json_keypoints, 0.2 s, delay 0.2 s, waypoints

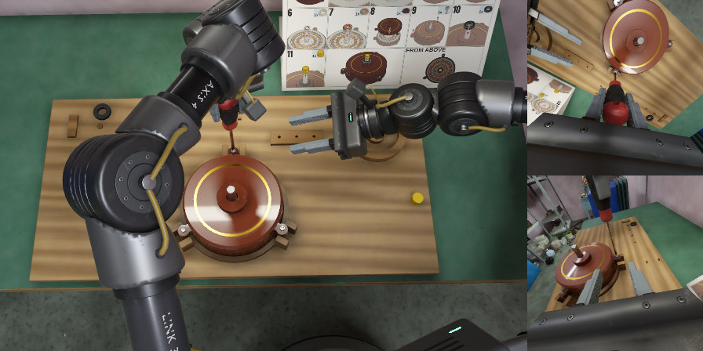R 564 -13 139, 23 89 -39, 97 -26 0, 46. L 597 101 234, 0 0 -100, -8 100 0, 33. Base. Camera 143 167 1088, 35 -10 -93, -27 -96 0
{"right": {"points": [535.6, -119.9, 186.4, 531.8, -4.7, 139.3, 595.8, -21.6, 139.3]}, "left": {"points": [596.3, 101.3, 353.6, 594.7, 127.9, 233.6, 598.8, 75.1, 233.5]}, "base": [0.0, 0.0, 0.000]}

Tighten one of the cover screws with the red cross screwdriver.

{"right": {"points": [535.6, -119.9, 186.4, 531.9, -4.7, 139.2, 595.9, -21.8, 139.2]}, "left": {"points": [597.6, 99.0, 345.9, 601.1, 108.8, 225.9, 595.0, 89.5, 225.9]}, "base": [0.2, 0.0, 0.000]}
